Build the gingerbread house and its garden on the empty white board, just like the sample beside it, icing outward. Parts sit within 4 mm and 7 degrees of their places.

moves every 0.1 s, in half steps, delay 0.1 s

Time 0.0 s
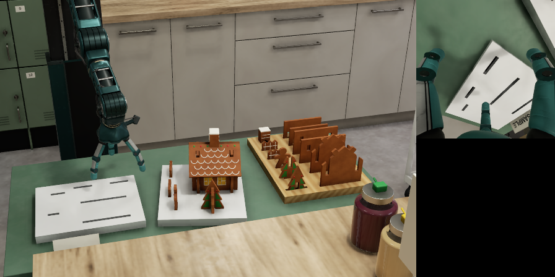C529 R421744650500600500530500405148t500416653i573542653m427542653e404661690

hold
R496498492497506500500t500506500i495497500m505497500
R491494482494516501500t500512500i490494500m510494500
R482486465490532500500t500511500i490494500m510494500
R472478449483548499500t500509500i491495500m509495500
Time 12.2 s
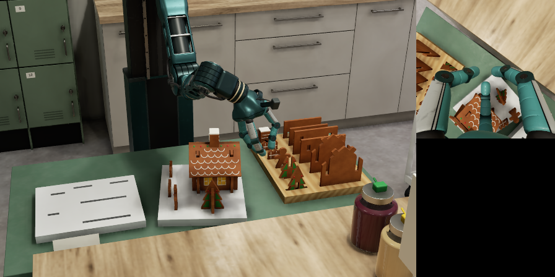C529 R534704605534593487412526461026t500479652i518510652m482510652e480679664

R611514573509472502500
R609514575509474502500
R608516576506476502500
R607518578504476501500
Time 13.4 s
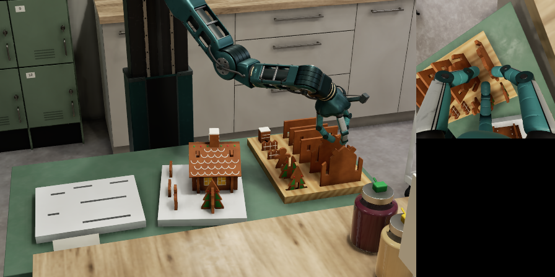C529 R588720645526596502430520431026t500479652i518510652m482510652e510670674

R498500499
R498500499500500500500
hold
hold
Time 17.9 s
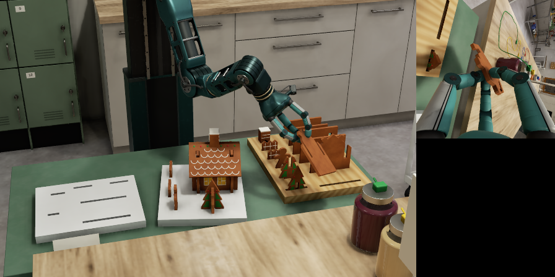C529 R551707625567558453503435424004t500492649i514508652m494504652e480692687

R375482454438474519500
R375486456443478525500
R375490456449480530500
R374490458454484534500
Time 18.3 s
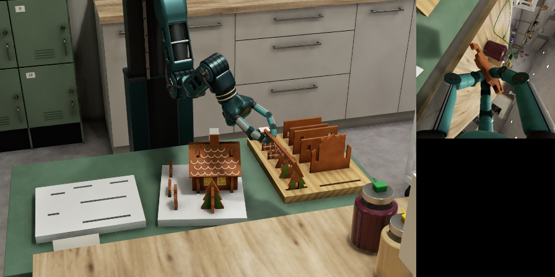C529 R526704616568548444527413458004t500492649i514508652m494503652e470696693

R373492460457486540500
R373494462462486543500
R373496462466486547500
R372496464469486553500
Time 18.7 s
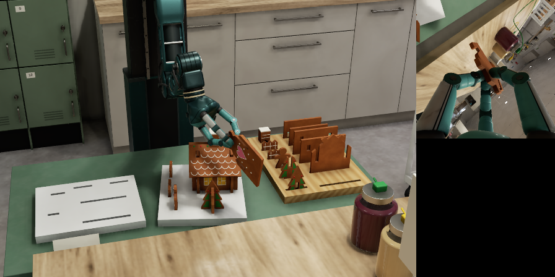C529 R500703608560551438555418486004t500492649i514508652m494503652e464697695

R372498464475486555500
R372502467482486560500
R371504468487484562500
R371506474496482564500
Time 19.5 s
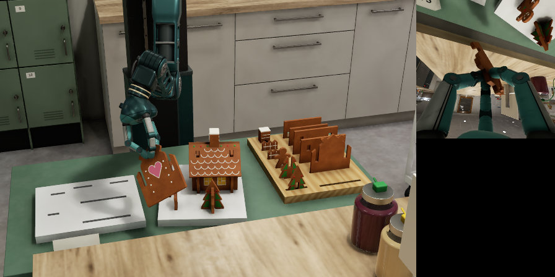C529 R450707599523581446597483515004t500492649i513508652m494503652e459695688

R392532486536468566500
R410540490544464560500
R427546494548460552500
R447550495548460542500
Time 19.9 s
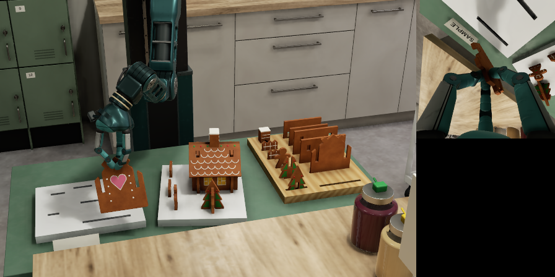C529 R426716598491597477588518543004t500492649i513508652m494503652e455691679

R466548498546462535500
R481538498536470525500
R493526499526478516500
R498512499512488507500
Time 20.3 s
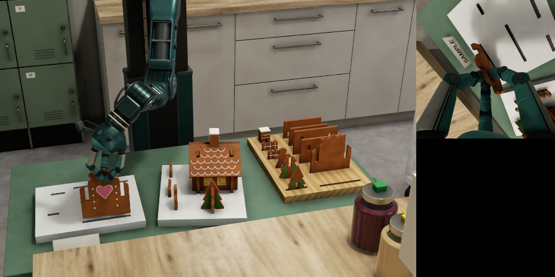C529 R421724599475597500573518566004t500492649i514508652m494503652e456688674

hold
hold
R500504497500502497500
R499506494501502496500
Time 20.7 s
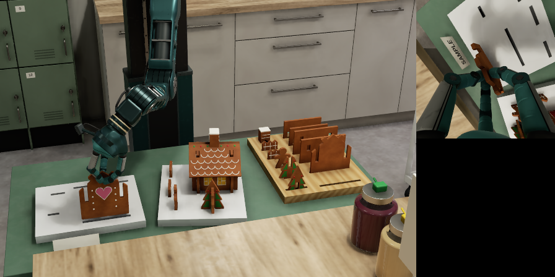C529 R421725599475597501571518568004t500492649i514508652m494503652e456688673

R499508494
R500506497501502498500
R501506498
R500504500
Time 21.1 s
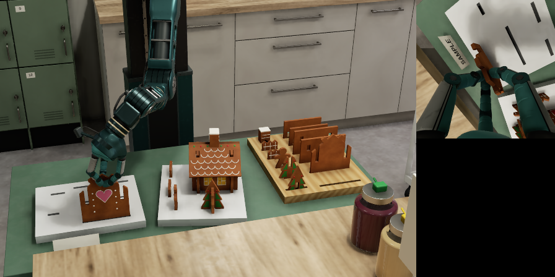C529 R421726598476597502572516567004t500492649i514508652m494503652e455688672

R500508500
R500510500
hold
hold
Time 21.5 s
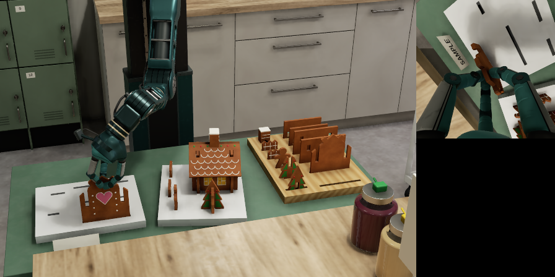C529 R421728598476597502572516567004t500492649i514508652m494503652e455688672

hold
R502506501t500505497i484491491m513493491
R500512500t500503498i487492493m510494493
R500514500t500502499i489493494m509495494
R500508500t500502500i490494495m508496495
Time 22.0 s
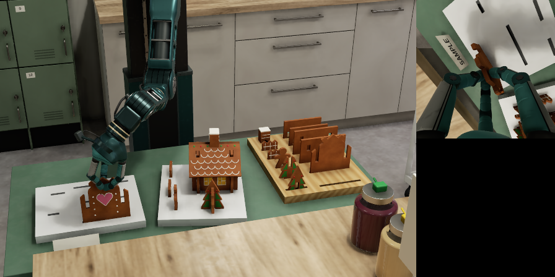C529 R421730598476597502572516567004t500492650i514508652m494503652e455688673

R500504500t500498500i494496496m503499497
Rt500491502i501501499m493504500
Rt500486503i506503500m487508501
Rt500486502i507504500m486508501
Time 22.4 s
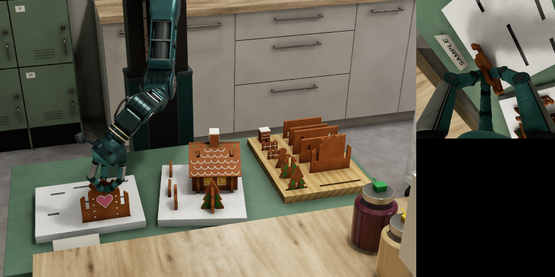C529 R421731598476597502572516567010t500487651i515509652m491505651e455688673

Rt500492501m489507501
Rm495503500
Ri501500500
hold
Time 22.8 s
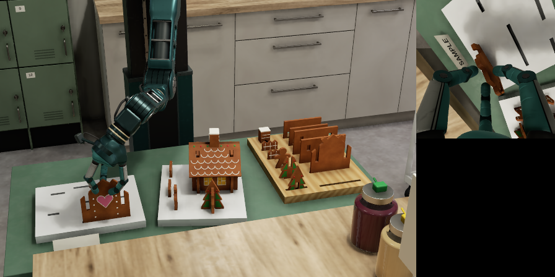C529 R421731598476597502572516567032t500476652i521512652m479512652e455688673

hold
hold
hold
hold
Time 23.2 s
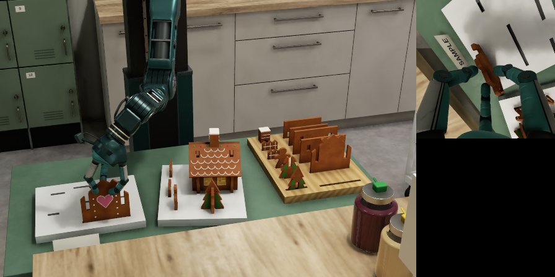C529 R421731598476597502572516567032t500476653i521512652m479512652e455688673

R506482502t500501500
R510462503t500504498i496497498m504497498
R517444504t500502500i499499500m501499500
R525438505502502501500t500501500i499499500m501499500
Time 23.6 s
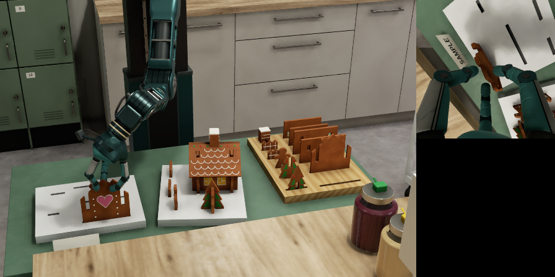C529 R422726598476597502572516567028t500478652i519511651m480511651e456688672

R546444507504506501500t500503499i497498499m503498499
R572458510508508499500t500501501i500500501m500500501
R600476518511504496500t500501500i499499500m501499500
R620488521514500493500t500503499i497498499m503498499
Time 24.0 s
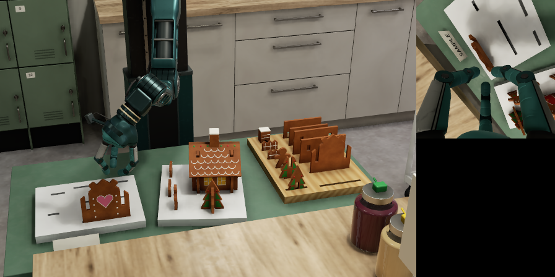C529 R433716600477597506575514565025t500480652i518510652m482511652e462686669

R630498525514496493500t500499500i500500501m500500501
R630502525512494492500
R629506529512490492500i502501501
R629506532510488490500
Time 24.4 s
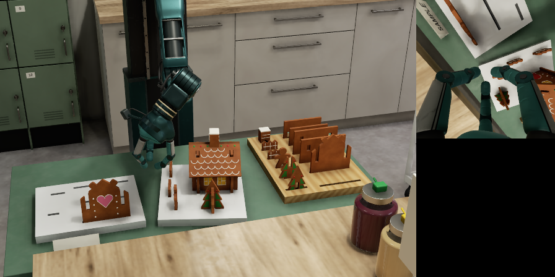C529 R460715605481597514573505568025t500479652i518510653m482511653e472685669

R628508533508488491500
R630508535506486492500
R627506538505486491500
R626504539505486491500
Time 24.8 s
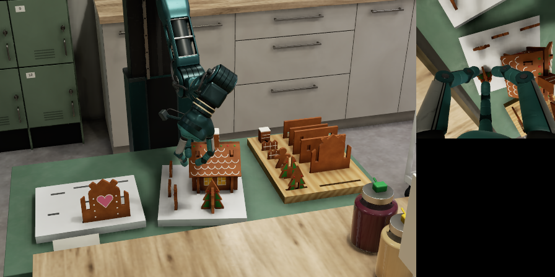C529 R486717612484597517566497575026t500479652i518511652m481511653e482684672

R625504541503486490500
R626504545502486488500
R624502548500486487500
R623500549500488487500
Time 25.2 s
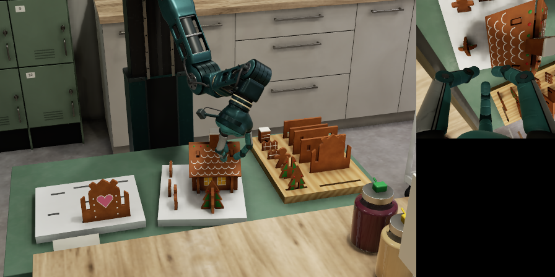C529 R512718621489598517558492581026t500479652i518511652m481511653e493682675

R621498551500490487500
R620498555499492486500
R619496557498494483500
R617494560498496483500
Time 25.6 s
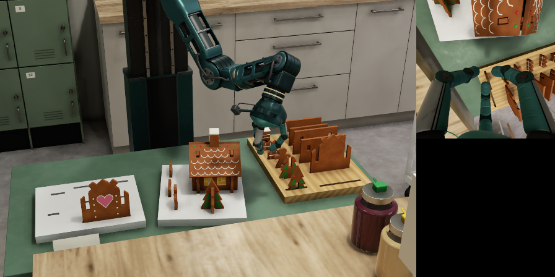C529 R538717632497599516551488585026t500479652i518511652m481511653e503679680

R614492563498500483500
R613492567501504483500
R612494572501510483500
R609496572501516483500
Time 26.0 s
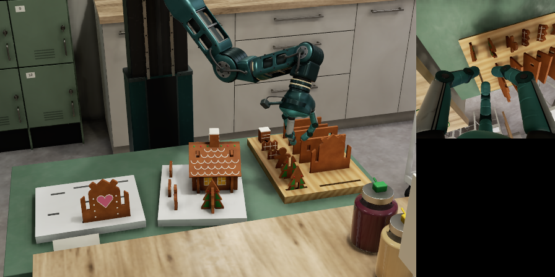C529 R562716645508598516550482585026t500479652i518511652m481511653e513674685

R599504572501524483500
R586512563501530486500
R560522544500532490500
R534524525501526493500
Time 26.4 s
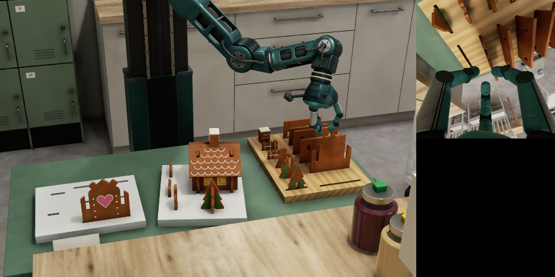C529 R581717659521597513562477575026t500479652i518511652m481511653e521669690

R514516509500516497500
R504506501
hold
hold
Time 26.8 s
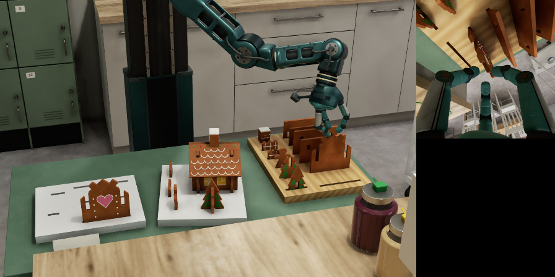C529 R584720661523597511569476569026t500479652i518511652m481511653e522668691

R502510501
R504522501
R507534504
R512540502t500502500i498499500m503498500
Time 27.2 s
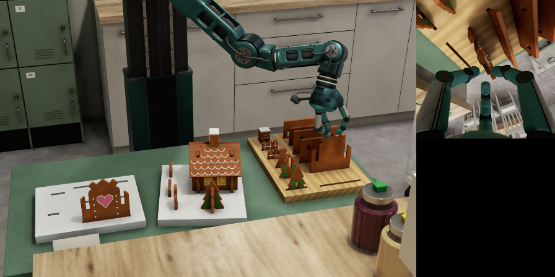C529 R585723661523597511569475569026t500479652i518511652m481511653e522668691

R510538503t500505500i496498500m505497500
R507530501
R504516501t500505500i496498500m505497499
Rt500505500i496498500m505497499
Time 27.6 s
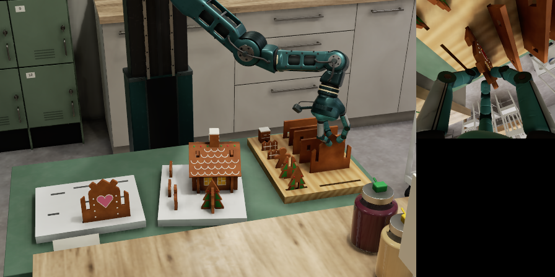C529 R587730662523597511569476569017t500483652i515509652m486508653e524666691

Ri496498500m505497500
Rt500505500i499500500
Rt500499500m505497500
Rt500499500m506497499
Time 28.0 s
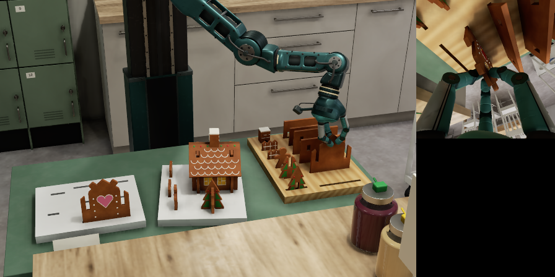C529 R587730662524597511568475569011t500488653i514508653m489506653e524666691

Rt500502499i497498498m503498498
Rt500508497i490495495m508496495
Rt500512495i484491492m513492491
Rt500512494i481489490m516491489
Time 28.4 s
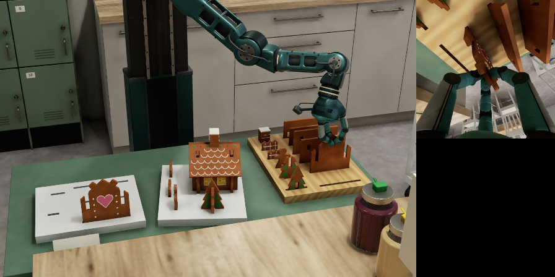C529 R587731662523597511569475569006t500491651i514508653m493504652e524666691

hold
hold
R500494500i482490489
R500490500
R500482500
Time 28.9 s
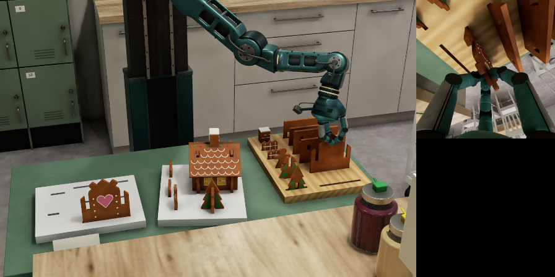C529 R587730662523597511569475569004t500492651i513508653m493504651e524666691

R498476499
R498468499
R498468499
R500478500
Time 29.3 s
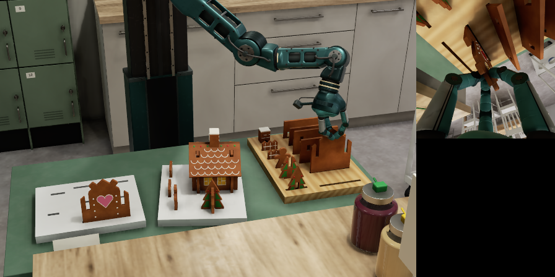C529 R587725662523597511569475569004t500492651i513508653m493504651e524666691

R500490500
hold
hold
R493490489508500494500
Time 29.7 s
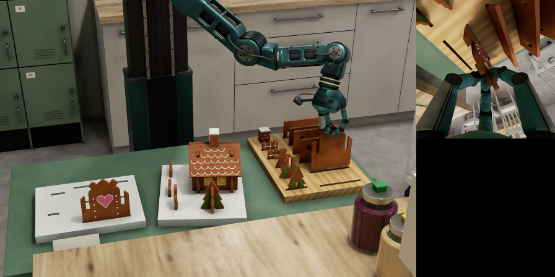C529 R587723662523597511569476569004t500492651i513508653m493504651e524666691

R484480479517500486500
R467464462529496475500
R449452452534490466500
R428438443530484455500
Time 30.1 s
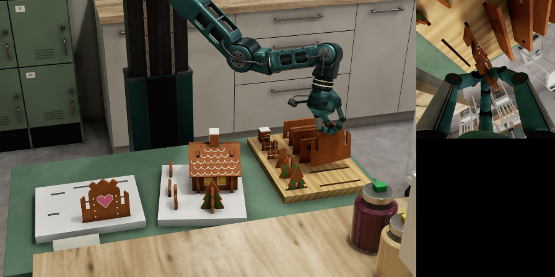C529 R582716656538588528561454564004t500492651i513508653m493504651e515672683

R412434443524480449500
R397436446511478449500
R389444450501480454500
R379458455491484464500
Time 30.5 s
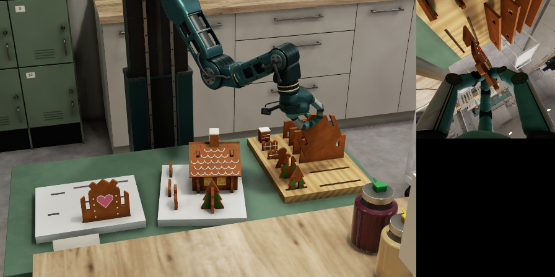C529 R562703645560568542531432566004t500492651i513508653m493504651e494682676

R377470458486490473500
R374480461483494480500
R372486464480498486500
R372492467478500495500
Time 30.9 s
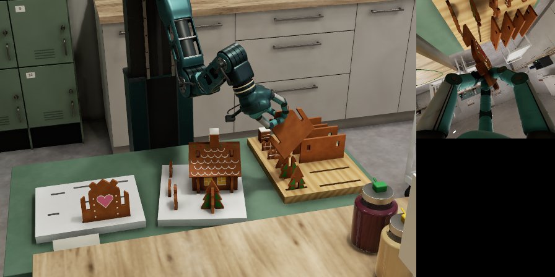C529 R536698636568563537518436575004t500492651i513508653m494504651e478688677

R371496468477504499500
R371500471479508503500
R370502473479510506500
R370504475481512510500
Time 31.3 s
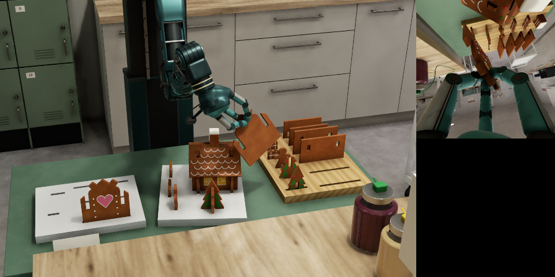C529 R509698630569569524522449583004t500492651i513508653m494504651e466692681

R370506475481514513500
R369508477483516517500
R370510478486518520500
R372512480491518521500
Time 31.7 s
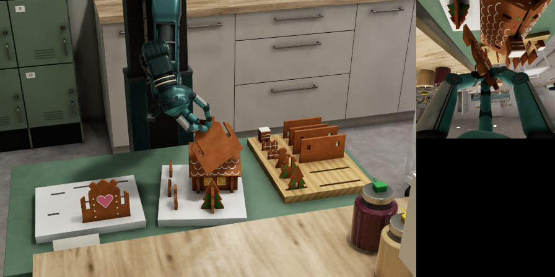C529 R482700625562578508536463586004t500492651i513508653m494504651e457693684

R372516482493520521500
R371522484497520523500
R371526490501520524500
R371530492504520524500
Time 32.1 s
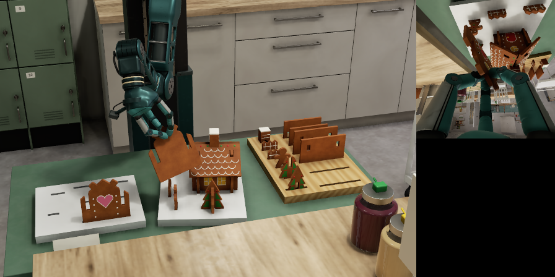C529 R455704622550586498552472580004t500492651i513508653m494504651e451693684

R373536496506520524500
R376542499511518525500
R379548502515516526500
R388554504518510525500
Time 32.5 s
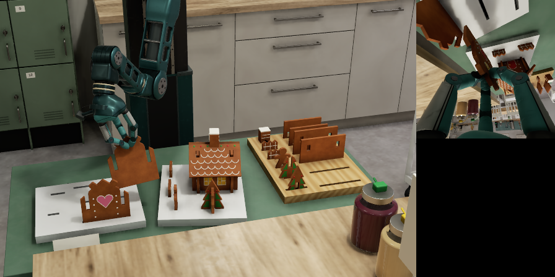C529 R429712622535593499566476571004t500492651i513508653m494504651e445692684

R405558505522504523500
R436554502520498519500
R466544500515496513500
R487526500509496508500
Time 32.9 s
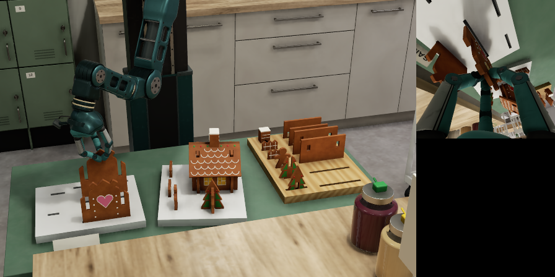C529 R414723623524596511569475568004t500492651i513508653m494504651e442690681

hold
hold
hold
R501502496501500498500
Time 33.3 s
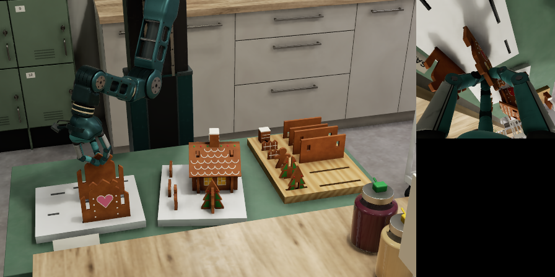C529 R414725623522597513569475568004t500492651i513508653m494504651e442690681

R502504491
R502504491501502498500
R503504497
R500504500
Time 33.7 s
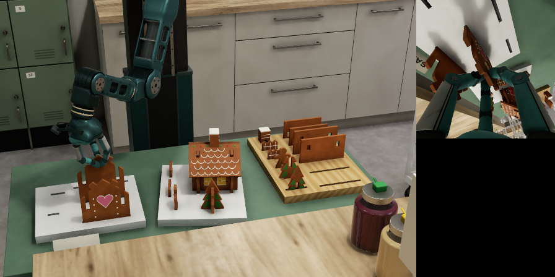C529 R414725622523596514569474567004t500492651i513508653m494504651e442689680

R500506503
R499506502
R500506500
R500508500
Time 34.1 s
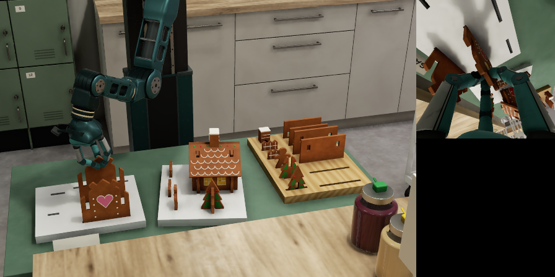C529 R414727622523596514569474567004t500492651i513508653m494504651e442690680

R500510500
R500508500
hold
hold
